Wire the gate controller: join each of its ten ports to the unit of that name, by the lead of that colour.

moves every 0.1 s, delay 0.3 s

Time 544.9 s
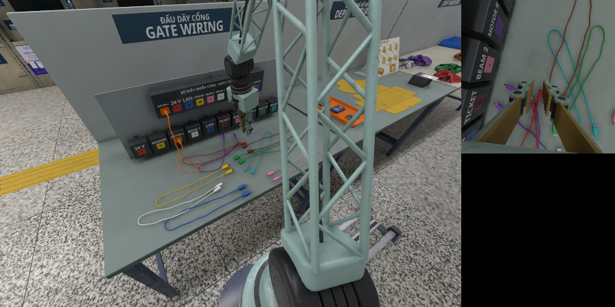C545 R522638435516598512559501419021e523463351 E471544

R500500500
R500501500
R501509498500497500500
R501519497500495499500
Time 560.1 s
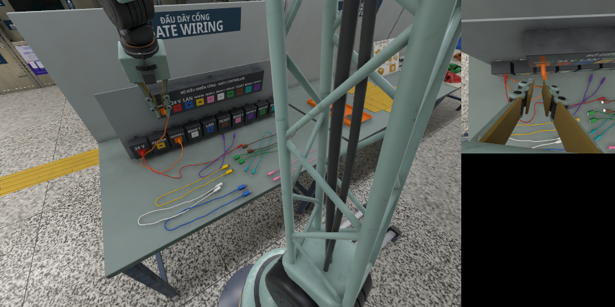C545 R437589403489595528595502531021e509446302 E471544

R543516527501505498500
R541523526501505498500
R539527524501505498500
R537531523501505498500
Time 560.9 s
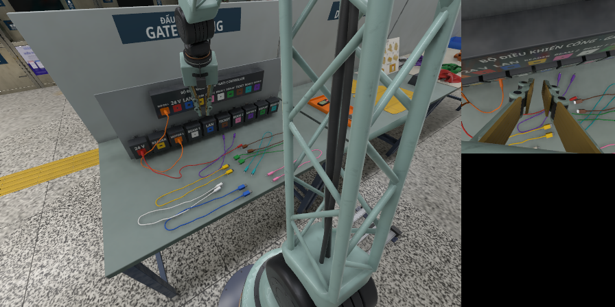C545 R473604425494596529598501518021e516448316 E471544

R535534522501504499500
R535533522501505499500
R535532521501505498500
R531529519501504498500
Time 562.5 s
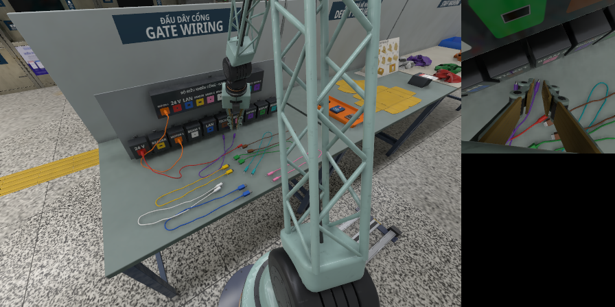C545 R507638445500595530600501497021e522463350 E471544

R500518498
R500509499500500500500
R500504500
hold
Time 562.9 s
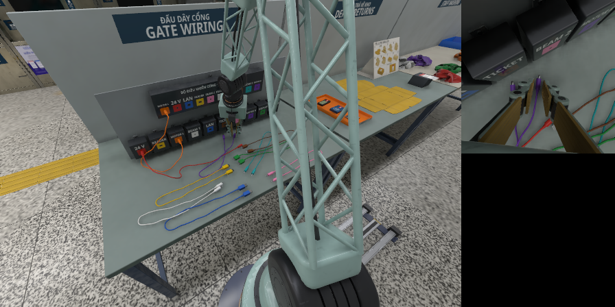C545 R506650444504596529599500485021e518468357 E471544

hold
R500500500500500500490
R500500500500500500479
hold
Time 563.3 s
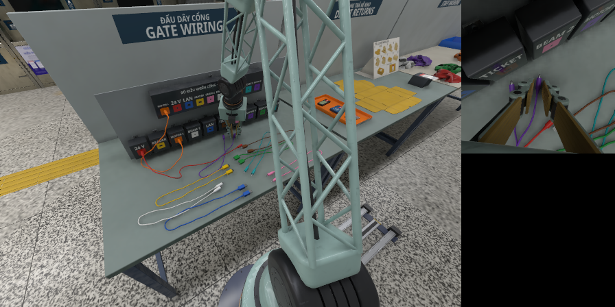C545 R506651444504596529599500486021e517470359 E471544

hold
hold
hold
hold
hold
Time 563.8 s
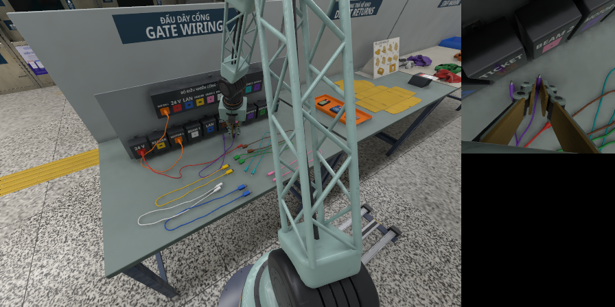C545 R506651443504596529599500486011e517470359 E471544

R500490500
R501479500
R504467500500498500500
R507460503500495500500
R513456504499491500500
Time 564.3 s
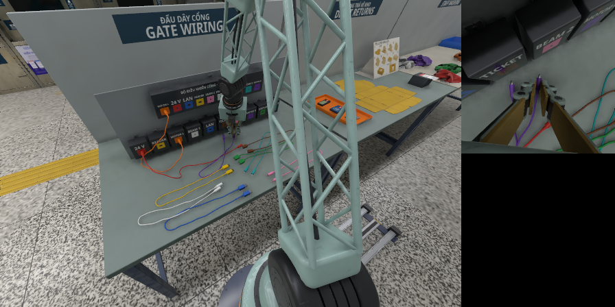C545 R506650443504595529599500486010e518469358 E471544

R518457505499488500500
R522459507499487500500
R525458507500487500500
R528460508500487500500
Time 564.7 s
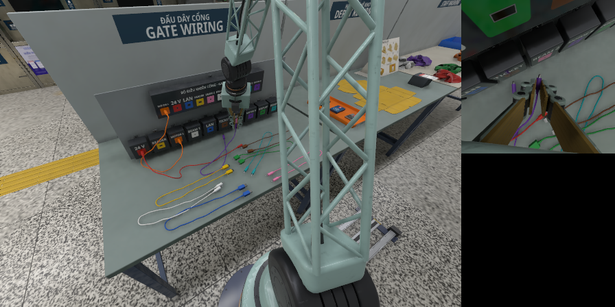C545 R509633445502595530600500493010e523461347 E471544

R530461509500487500500
R532463510500487499500
R534465509500487499500
R536466510500487499500
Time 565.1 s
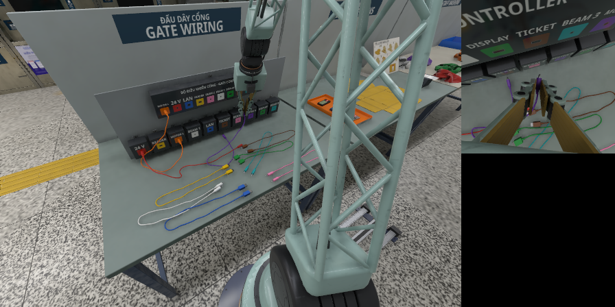C545 R520615447496596529599501513010e533455336 E471544

R536468511500487499500
R533472516500487499500
R529478521500487499500
R514496524500492499500
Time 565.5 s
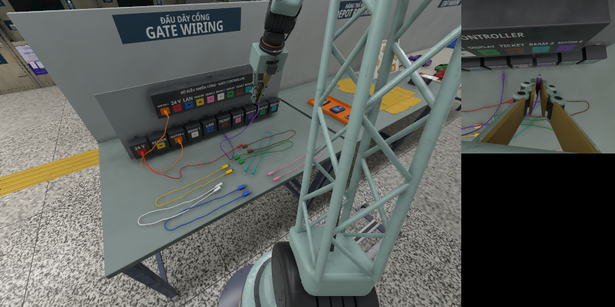C545 R534599451490596528594501533010e541452330 E471544

R497512524501497499500
R489516521
R491509515
R495504508
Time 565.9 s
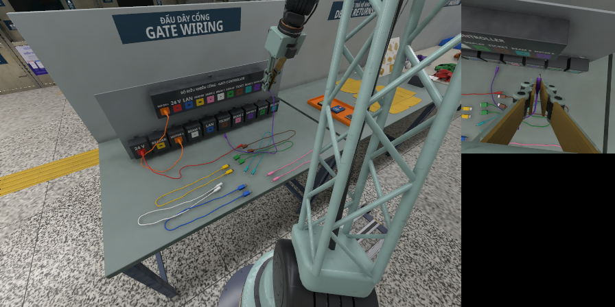C545 R545589459484596524587502549010e547454335 E471544

hold
hold
R500500500
hold
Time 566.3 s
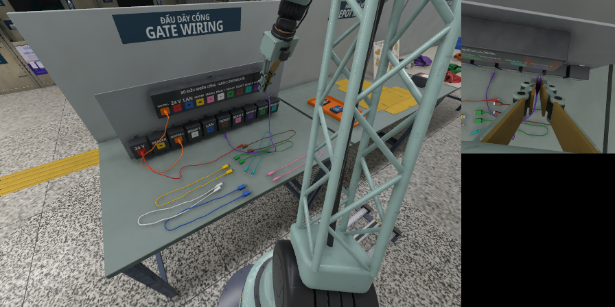C545 R542594466486596525587500550010e546457341 E471544

hold
hold
hold
R498501503499500500500
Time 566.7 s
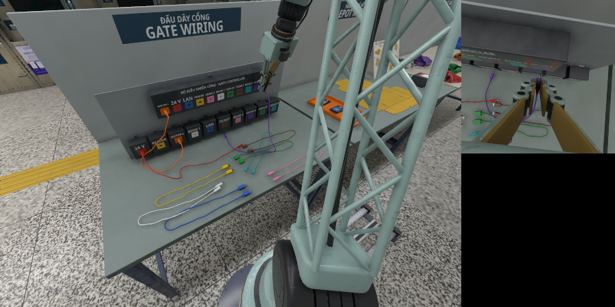C545 R542594466486596526587500550010e546457341 E471544

R497501506499499500500
R496501508
R497500507
R497501506
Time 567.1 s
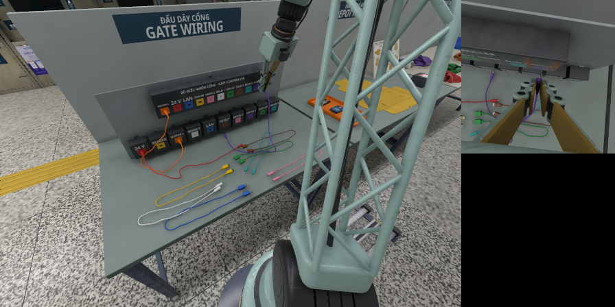C545 R542594467486596526587500549010e546457342 E471544

R497501505501500500500
R496500505
R496499505
R496499506501500501500
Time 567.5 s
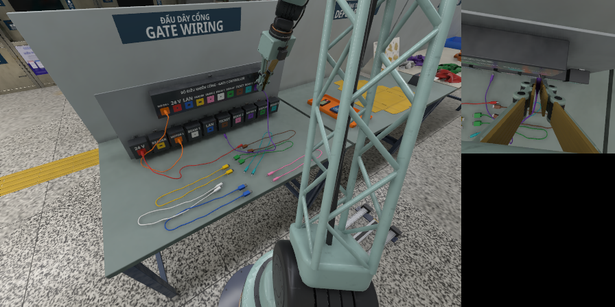C545 R540594470486596525586500550010e546459344 E471544

R495499507502500501500
R495500507
R495500507502500501500
R495500507
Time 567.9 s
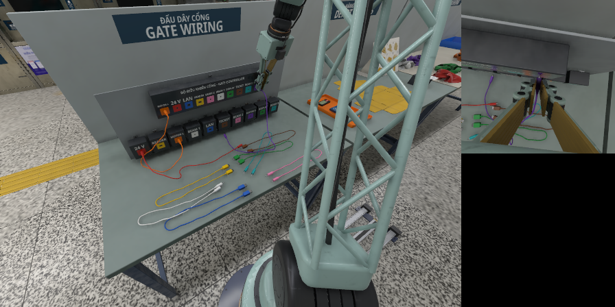C545 R539594471486596525586500550010e545459346 E471544

R495500507
hold
hold
R497500504
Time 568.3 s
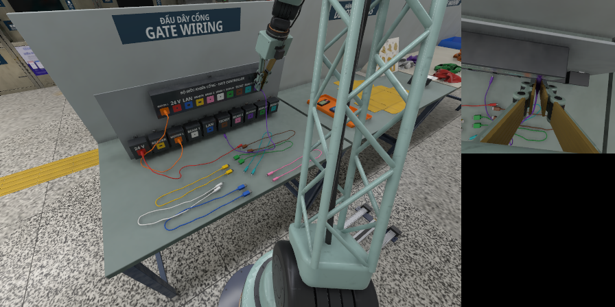C545 R539594472486596524586500550010e544460347 E471544

R498500501503500502510
hold
R498500501501500501500
hold
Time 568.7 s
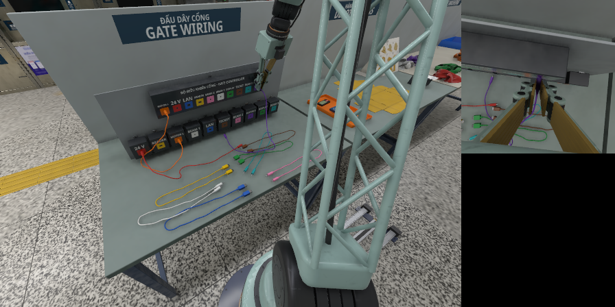C545 R539594472486596525587500550010e545460346 E471544

hold
hold
R500499499
R502490495
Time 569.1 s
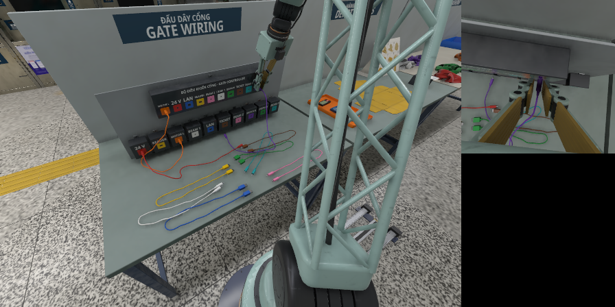C545 R539594472485595526587500550021e545459345 E471544

R502481488500502500500
R492480475500509500500
R480487464500516500500
R473499460501520500500
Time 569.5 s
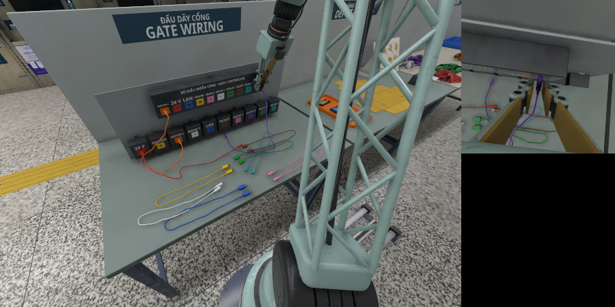C545 R539593471485595526587500550021e545458343 E471544

R473510463500521500500
R474519467499520500500
R477522471499519500500
R479524473499518500500
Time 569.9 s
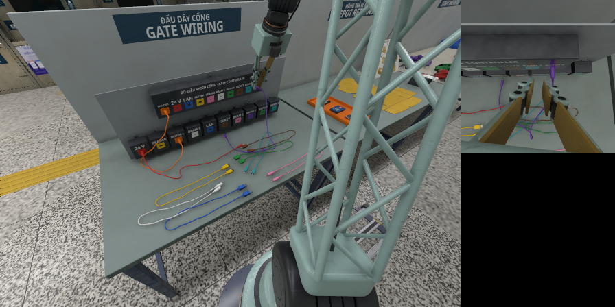C545 R532587458490595531595500531021e540451328 E471544

R480525475499517500500
R481525475499517501500
R481526476499517501500
R482527477499517501500
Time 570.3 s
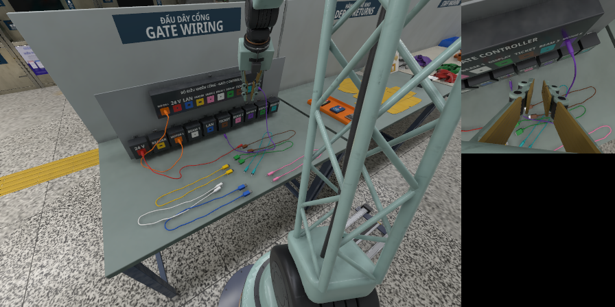C545 R522597444500594533600499501021e533448321 E471544

R482527477499517500500
R482526476500517500500
R481526476500517501500
R481527475499517501500
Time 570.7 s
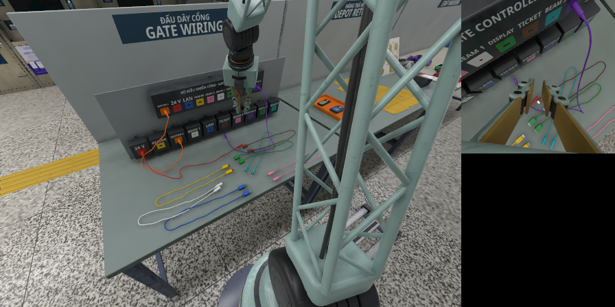C545 R513608434508594532597500476021e527449321 E471544

R481529474499518500500
R480529474499519500500
R480529474500518501500
R482527476500517501500
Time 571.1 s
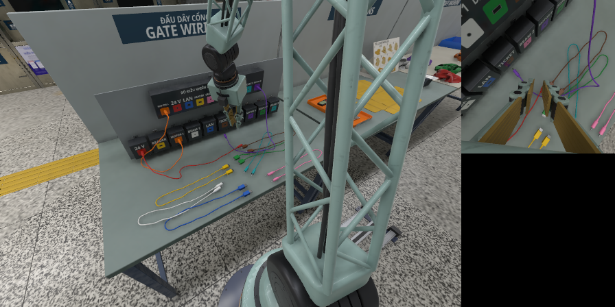C545 R505620423516594530588500452021e518451325 E471544

R486521481499513501500
R490515487498509501500
R495507493499505501500
hold
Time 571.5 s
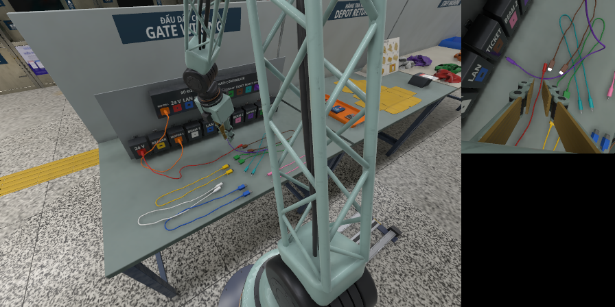C545 R497632412525593526571501430021e507456331 E471544

hold
hold
hold
hold
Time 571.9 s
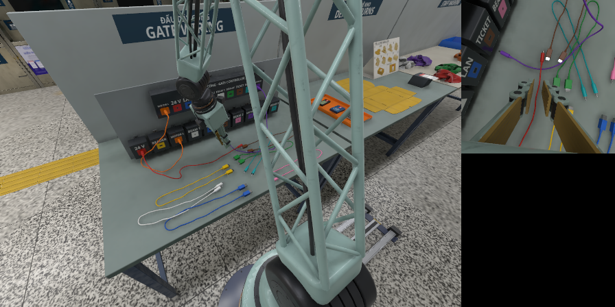C545 R494636409527594523565500424021e503458333 E471544

R500507500498502502500
R501514499496504504500
R501520499494505506500
R501522498494506507500
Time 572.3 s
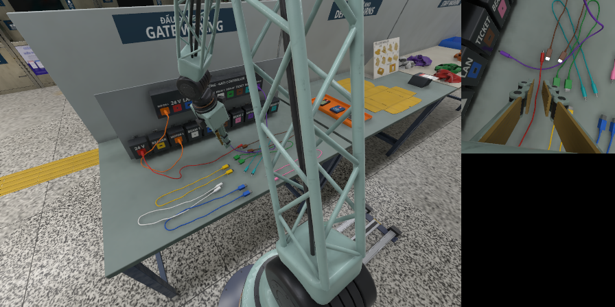C545 R494636409526594523565500424021e503458333 E471544

R500523499496505506500
R499521499498502504500
R499515499
R499510499
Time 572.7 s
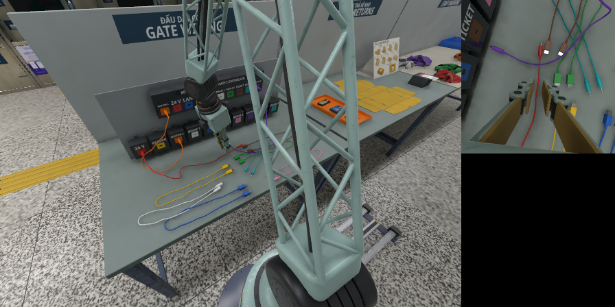C545 R494644408520597514559499419021e504461341 E471544

R499505499
R499502499
hold
hold
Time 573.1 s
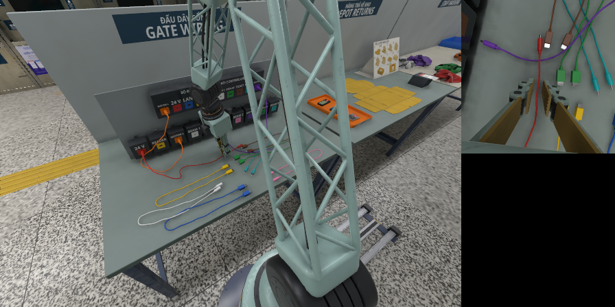C545 R494651408517598511557499418021e503465346 E471544

R500501500500500500480
hold
hold
hold
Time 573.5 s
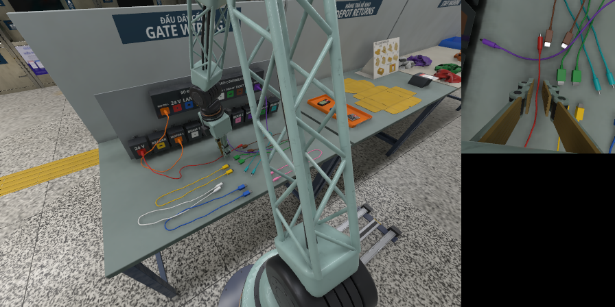C545 R494651408517598512558500418021e503465347 E471544

hold
hold
hold
hold
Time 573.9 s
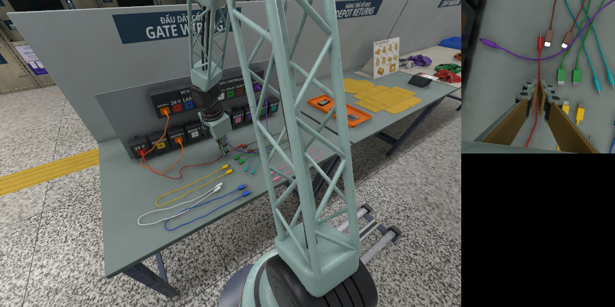C545 R494652408517598512558500418003e503465347 E471544

R499492499
R496484497
R489479491
R482480485
R475488478
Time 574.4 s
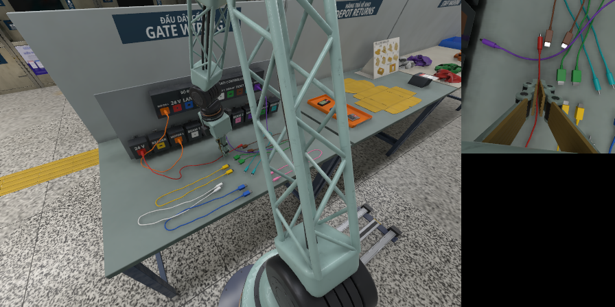C545 R494651407517598512558500418003e503464346 E471544

R471500475
R476512481
R484518487
R492520494
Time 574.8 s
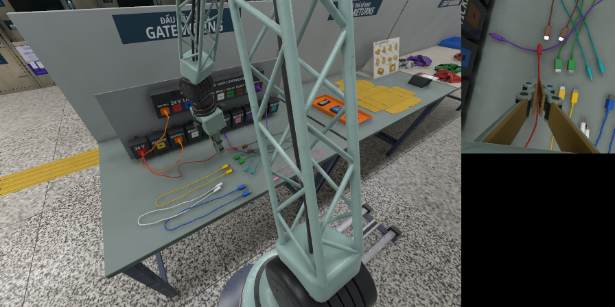C545 R486643401518598513557500418003e501460336 E471544

R497515497
R500507499
R500502500
hold
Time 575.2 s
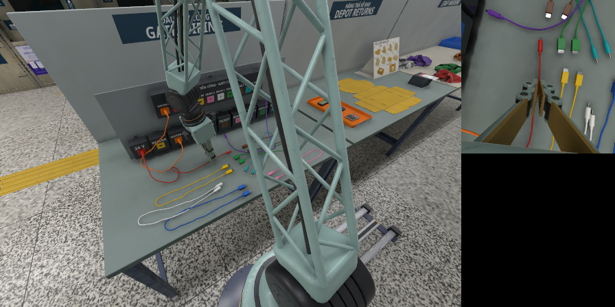C545 R479649395518598512558499418003e494463338 E471544

hold
hold
hold
hold
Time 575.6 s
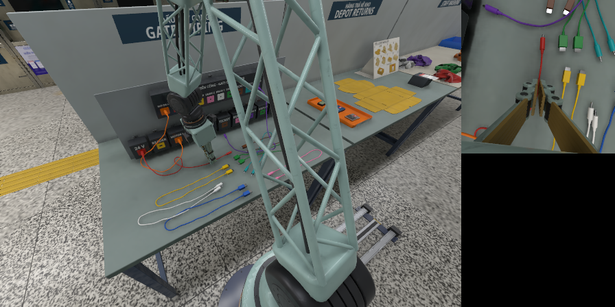C545 R478651395517598512558500418003e494463339 E471544

R500500500500500500513
hold
hold
hold
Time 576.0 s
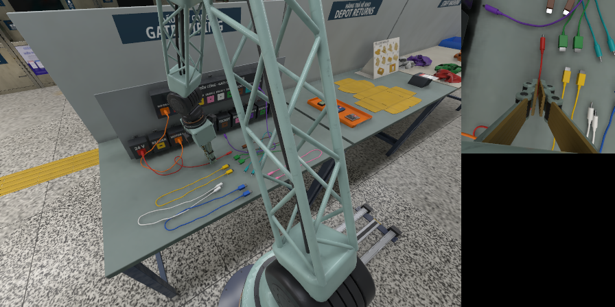C545 R478651395517598512558500418003e494463339 E471544

R500495499
R499486499
R498473499500500500505
R497462499
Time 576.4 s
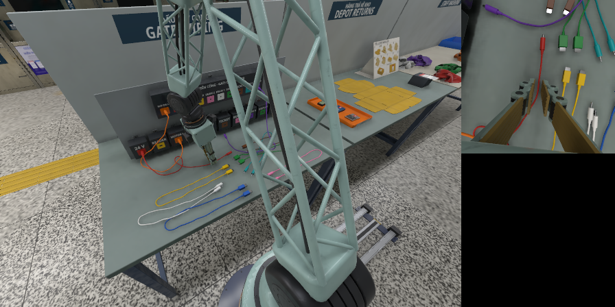C545 R478651395517598512558500418016e494463339 E471544

R498454498
R499451499
R500450500
R500450501
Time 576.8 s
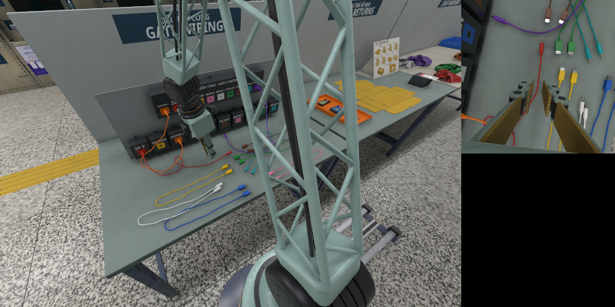C545 R477637394517598512558500418021e498458331 E471544

R502451502
R506451505499499500500
R514467511
R525494519
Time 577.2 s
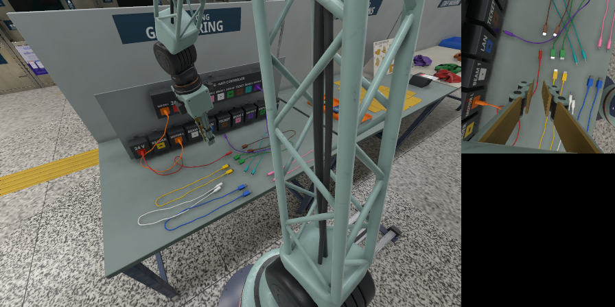C545 R477615394516598512558501418021e508450316 E471544

R528521524500500499500
R527535521
R522542517501499498500
R519545514
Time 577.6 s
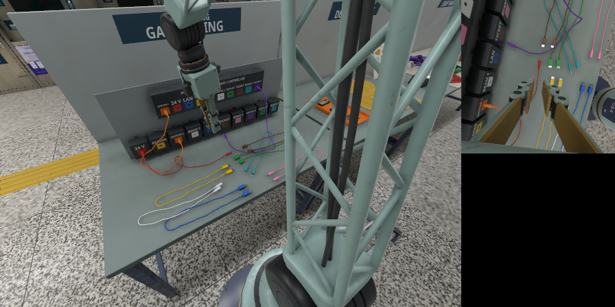C545 R485606400515598511559500419021e516447310 E471544

R516543512
R514537510
R511529508
R508521505501499500500
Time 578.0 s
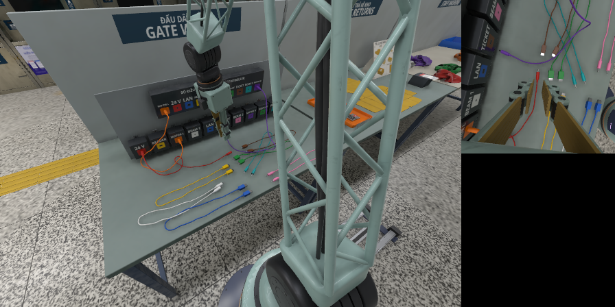C545 R495624407517598511559499419021e513452324 E471544

R504513503
hold
hold
hold
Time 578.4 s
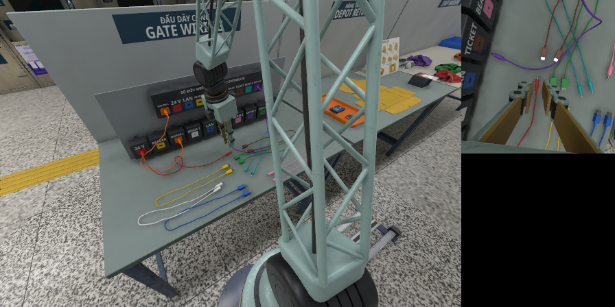C545 R499635410517598511560499420021e512457335 E471544

R499512499501499500500
R497523498501497500500
R496530498500497500500
R497528497500498500500
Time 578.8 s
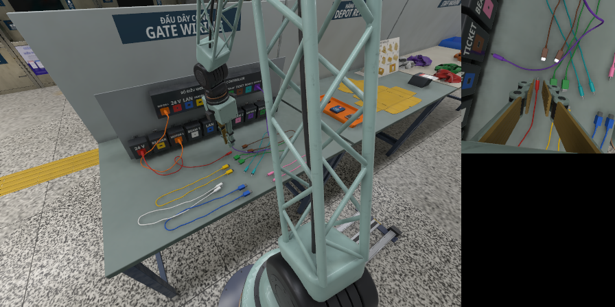C545 R499636410517598512560500420021e511457336 E471544

R497522498
R498514498
R499507499
R500503500
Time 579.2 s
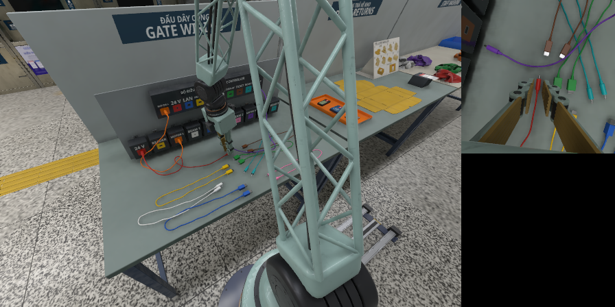C545 R498649409517598513563499422021e507462344 E471544

hold
R500500500500500500479
hold
hold
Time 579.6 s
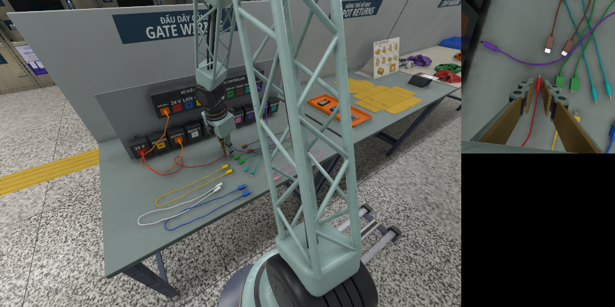C545 R497651409516598513563500422021e505465347 E471544

hold
hold
hold
hold
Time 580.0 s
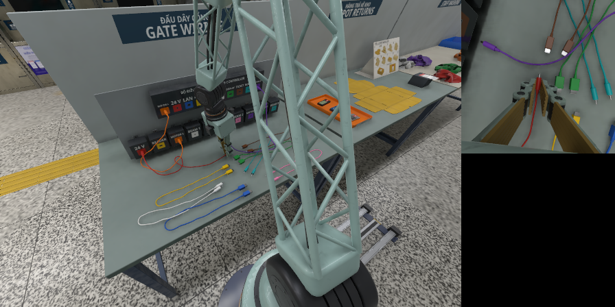C545 R497651409517598513563500422011e505465347 E471544

hold
R500489500
R499477500500498500500
R496463498500492500500
R491455499500486500500
R485449497500480500500
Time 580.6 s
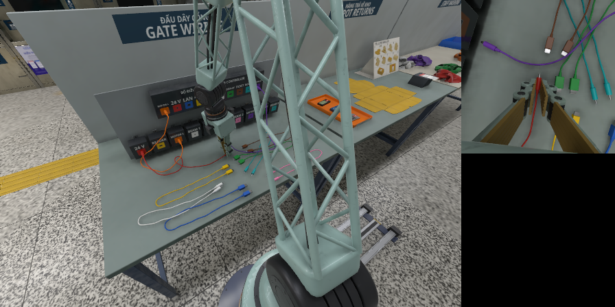C545 R497650409517598513563500422010e506464345 E471544

R481451497499474500500
R478453497499472500500
R476454497499472500500
R474456496499472500500
